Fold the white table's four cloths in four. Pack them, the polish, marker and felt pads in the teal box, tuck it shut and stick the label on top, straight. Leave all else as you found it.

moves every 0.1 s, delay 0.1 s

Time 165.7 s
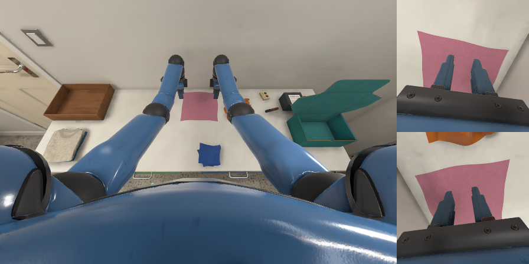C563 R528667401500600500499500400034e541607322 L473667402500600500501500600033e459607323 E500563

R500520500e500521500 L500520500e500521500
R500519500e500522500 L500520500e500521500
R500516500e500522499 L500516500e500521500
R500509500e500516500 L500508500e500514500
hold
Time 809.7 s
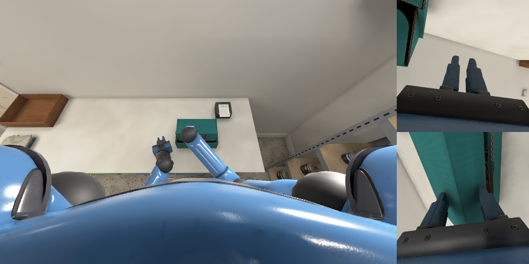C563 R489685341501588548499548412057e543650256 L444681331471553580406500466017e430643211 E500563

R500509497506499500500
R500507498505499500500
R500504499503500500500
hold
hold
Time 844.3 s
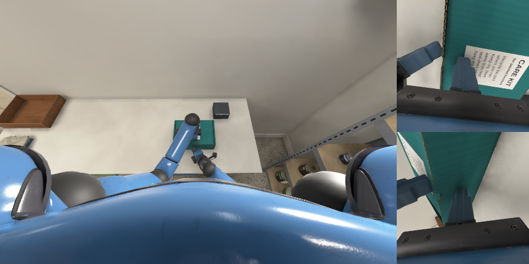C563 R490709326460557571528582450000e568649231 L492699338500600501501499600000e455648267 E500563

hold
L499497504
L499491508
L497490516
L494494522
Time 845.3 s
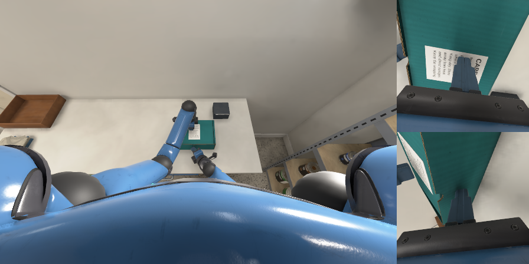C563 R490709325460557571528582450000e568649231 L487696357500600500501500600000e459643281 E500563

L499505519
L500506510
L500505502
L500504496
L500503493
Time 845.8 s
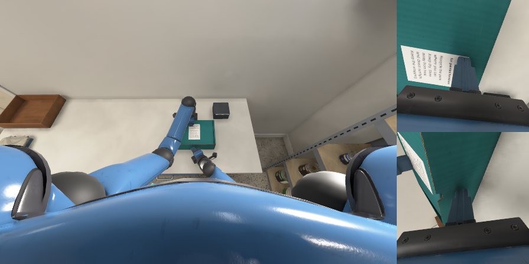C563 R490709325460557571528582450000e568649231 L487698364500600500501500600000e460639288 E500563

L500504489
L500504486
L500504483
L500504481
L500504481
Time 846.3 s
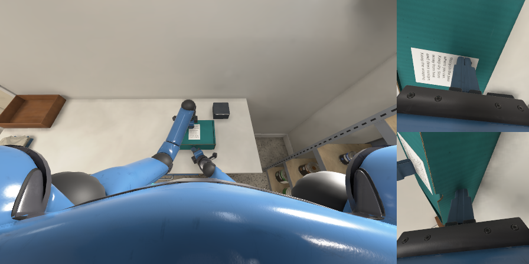C563 R490709325460557571528582450000e568649231 L487698358500600502500498600000e459642283 E500563

L500504481
L500504481
L500504482
L500504481
L500504479
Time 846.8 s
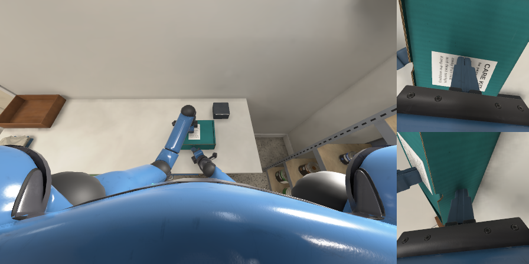C563 R490709325460557571528582450000e568649231 L487698350500600502500498600000e457645276 E500563

L500504478
L499504479
L499504481
L500504483
L500504487
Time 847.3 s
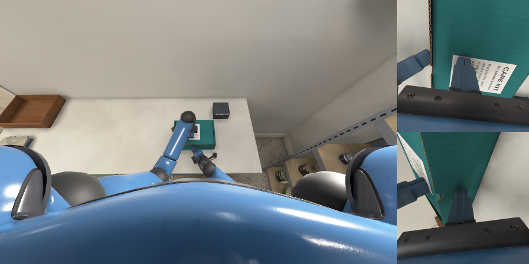C563 R490709325460557571528582450000e568649231 L487699341500600502500498600000e454648268 E500563

L499504490
hold
hold
hold
L500497498
L502491502
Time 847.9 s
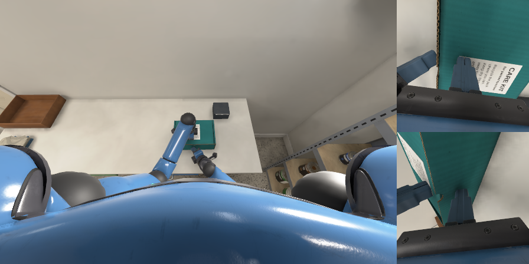C563 R490709325460557571528582450000e568649231 L487699339500600501501499600000e454649266 E500563

L508490512
L512495521
L517498529
L520498535
L517498536
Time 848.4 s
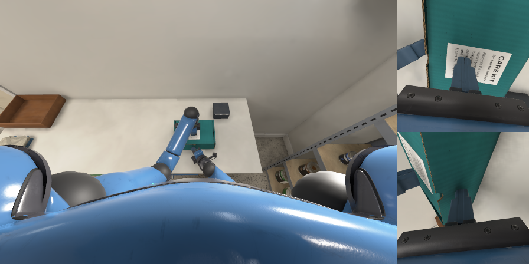C563 R490709326460557571528582450000e568649231 L492696347500600500501500600000e458645275 E500563

L512499532
L506503525
L501506519
L499506510
L500505501
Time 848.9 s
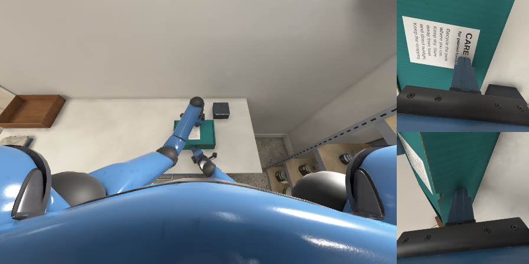C563 R490709325460557571528582450000e567649231 L498697363500600500501500600000e465637290 E500563

L500503496
L500503493
L500504489
L500504486
L500504483
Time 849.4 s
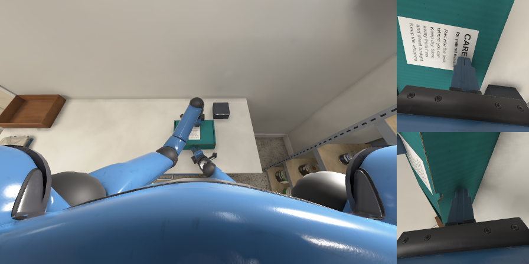C563 R490709325460557571528582450000e568649231 L498698361500600501501499600000e464639287 E500563

L500504481
L500504481
L499504482
L499504483
L499504483
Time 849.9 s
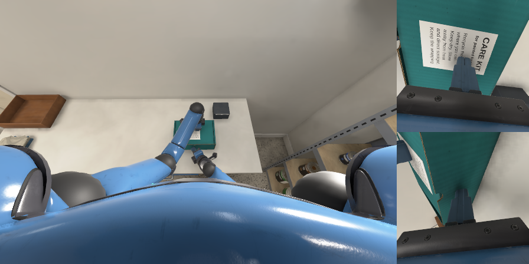C563 R490709325460557571528582450000e568649231 L498698354500600502501498600000e462642282 E500563

L500504483
L500504483
L499504482
L499504482
L499504482
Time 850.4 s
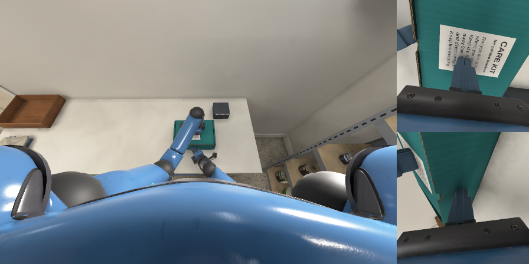C563 R490709325460557571528582450000e568649231 L498699347500600502501498600000e460645275 E500563

L499504482
L499504482
L499504483
L499504488
hold
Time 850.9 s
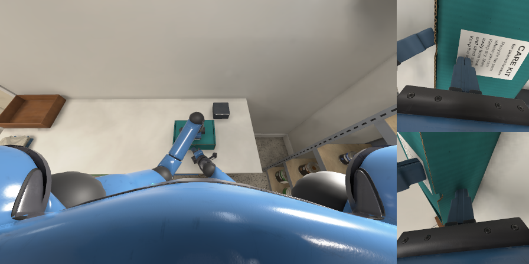C563 R490709325460557571528582450000e568649231 L498699340500600502501498600000e458647269 E500563

hold
hold
R504497495498500499508 L498494498498500500507
R510495489496500498512 L496485500498500500510
R514494487495500497500 L494481503
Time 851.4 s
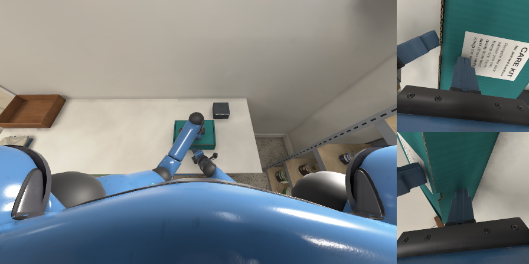C563 R491708324460559570529581448000e568648230 L497697338500600500501500600000e458647269 E500563

R515493488495500497523 L492484503500500500521
R516492488495499497500 L489489504500500499500
R517492489495500497513 L484493505500500498511
R518492490496500497500 L478495505500500498500
R519491491496500497510 L474496505500500498511
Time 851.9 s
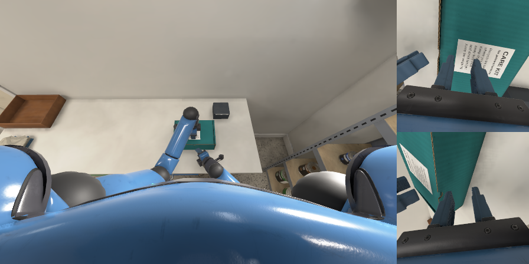C563 R500704317464568564533573441034e573646223 L491690341502600500501500600032e456647270 E500563

R520490491495500497500 L470496506500500498500
R521490491495500497511 L468496506500500498511
R521490492495500497500 L467497506500500498500
R521491493495500497510 L467498506500500498511
R520491493495500497500 L469499506500500498500
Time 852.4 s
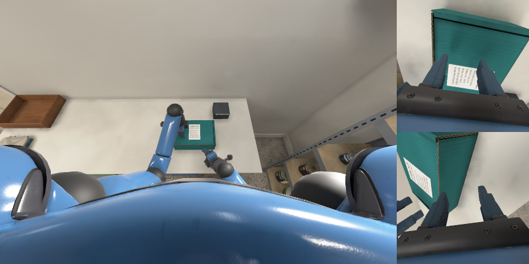C563 R512698312467576557538566435062e574643214 L473689345507600500501500600061e451648269 E500563

R519491494495500497508 L471500507500500498508
R519491495496500498500 L472502507500500498500
R520491496497501498509 L473504507500500498508
R520491497497501498500 L474507507500500498500
R519491497496500498508 L475510507500500497508
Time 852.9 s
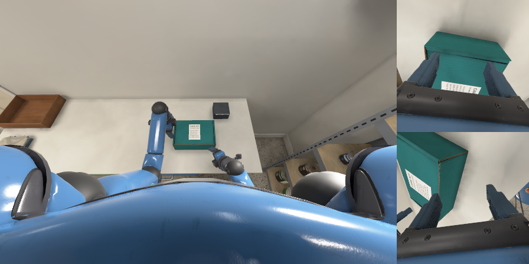C563 R523693309471581551540558429082e569640205 L458690348511599500501500600082e447648270 E500563

R517492497496500498500 L480512505500500497500
R514494497497500497500 L487513504500500498500
R511495498498500498500 L494515503501500498500
R508496498498500499500 L499517501
R507497498 L501520500
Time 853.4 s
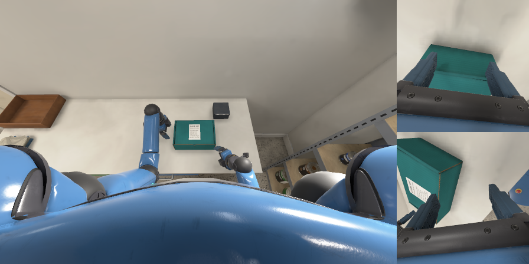C563 R531690307474585546542553426090e562640202 L450697351516599500501500600090e444648271 E500563

R506497498499500499503 L501523500500500500503
R504498497 L501526500
R503499498499500499500 L502525500500499499500
L501516500
hold
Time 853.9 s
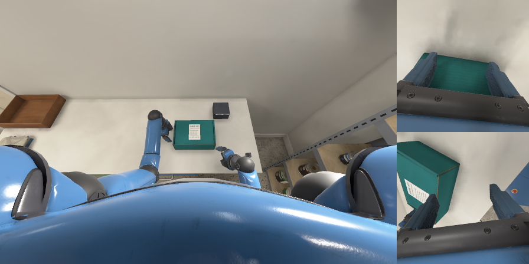C563 R533689306475586544543550425093e559640201 L451711351517598500500500600093e444648271 E500563

hold
hold
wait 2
L504500500
L507501500
L509501500
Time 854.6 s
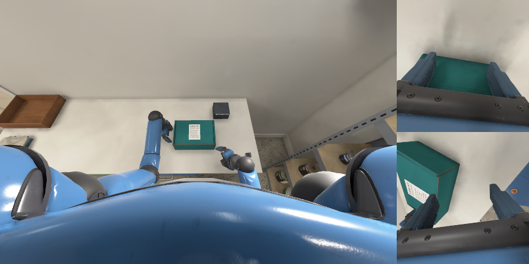C563 R533689306475586544543550425093e559640201 L451711351517598500500500600093e444648271 E500563

L511501499
L514500499
L516500499
L519500499
L520500499
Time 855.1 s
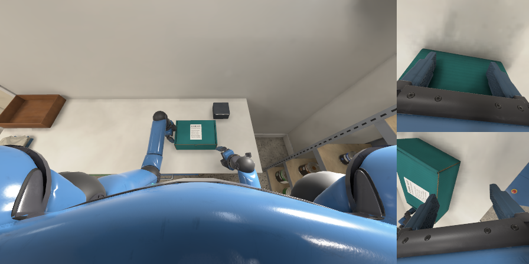C563 R533689306475586544543550425093e559640201 L458711351517599500500500600093e446648271 E500563

L521499499
L522499499
L523500499
L524500499
L525500499
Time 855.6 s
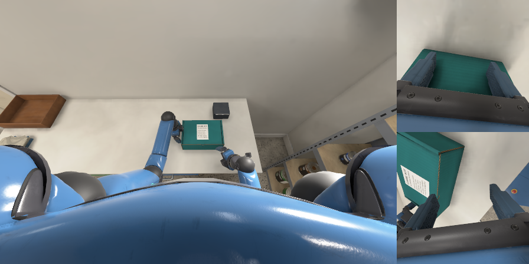C563 R533689306475586544543550425093e559640201 L469711350517599500500500600093e448648271 E500563

L525499498
L526499498
L527500499
L527500499
L527500499
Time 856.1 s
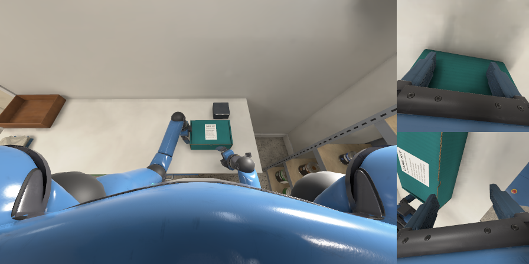C563 R533689306475586544543550425093e559640201 L484711349517599500500500600093e452647272 E500563

L527499499
L526499498
L526500498
L526500499
L525499499
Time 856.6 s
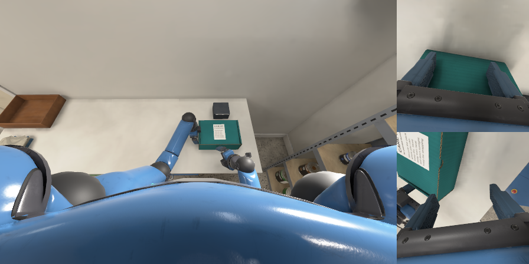C563 R533689306475586544543550425093e559640201 L498711348517599500500500600093e457646275 E500563

L523500499
L522500499
L521499499
L520499499
L518499499
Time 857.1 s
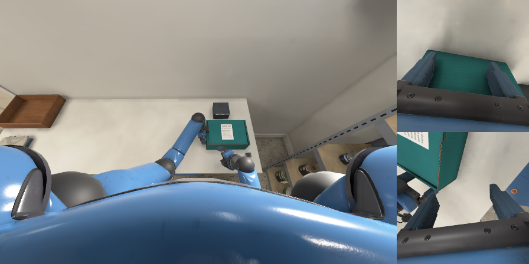C563 R533689306475586544543550425093e559640201 L511711347517599500500500600093e462644278 E500563

L516500499
L515500499
L514500499
L513500499
L512500499
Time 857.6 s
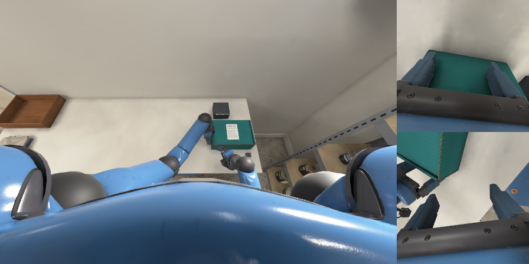C563 R533689306475586544543550425093e559640201 L520711347517599500500500600093e467642280 E500563

L510499500
L506499500
hold
hold
hold
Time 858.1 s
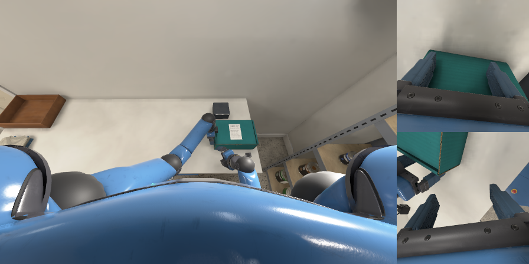C563 R533689306475586544543550425093e559640201 L524711347517599500500500600093e469641282 E500563

hold
L493496499500499499500
L486492498501498498500
L482490497501497497500
L481489496500496497500
L480489495500496497500
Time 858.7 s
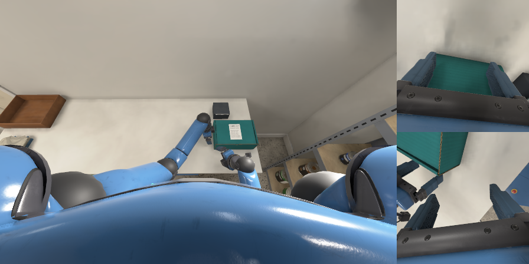C563 R533689306475586544543550425093e559640201 L518708346521598502496499600093e464643278 E500563

L478488494501495497500
L477487493501494496500
L476487491500494496500
L474486488500495496500
L473485486501495496500
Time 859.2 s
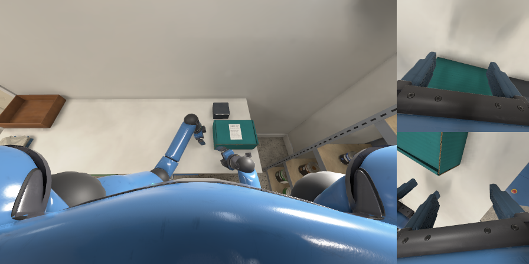C563 R533689306475586544543550425093e559640201 L505701342527596505486499599093e455648268 E500563

L471485484501495496500
L470484482500495496500
L469484481500495496500
L467483480501494496500
L465482478501494496500
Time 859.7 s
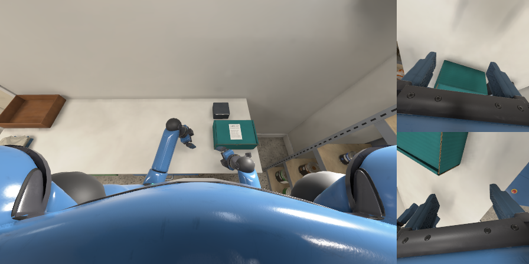C563 R533689306475586544543550425093e559640201 L488692332534593509476499597093e447651253 E500563

L464482476500495496500
L462481474500495497500
L464482475501495497500
L478489484500497498500
hold
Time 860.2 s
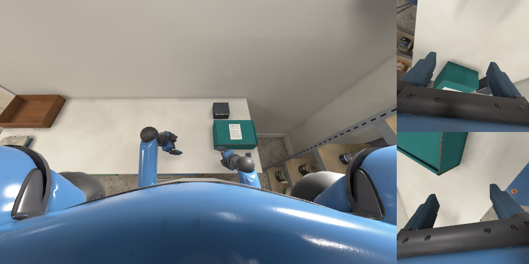C563 R533689306475586544543550425093e559640201 L468682319540591515466499594093e445651235 E500563

hold
hold
hold
hold
hold
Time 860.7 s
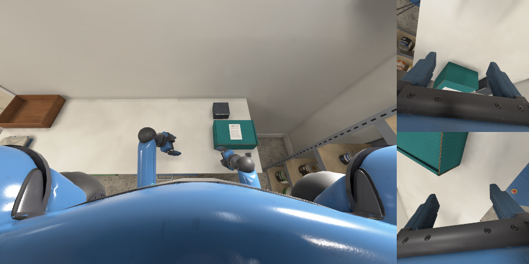C563 R533689306475586544543550425093e559640201 L468681319540591514466500594093e445650234 E500563

hold
hold
hold
hold
hold
hold
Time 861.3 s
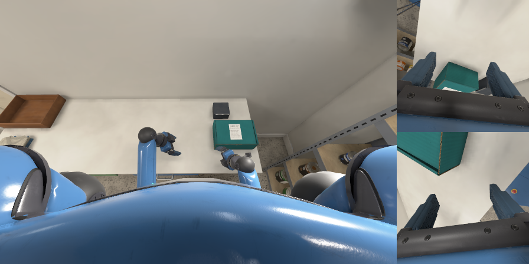C563 R533689306475586544543550425093e559640201 L468681319540591514466500594093e445650234 E500563

hold
hold
hold
hold
hold
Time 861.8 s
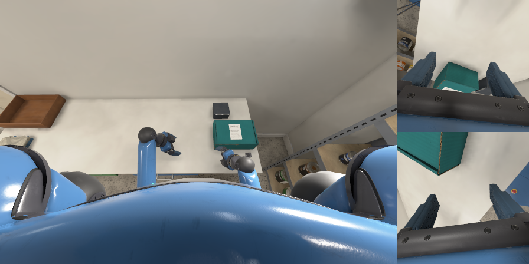C563 R533689306475586544543550425093e559640201 L468681319540591514466500594093e445650234 E500563

done
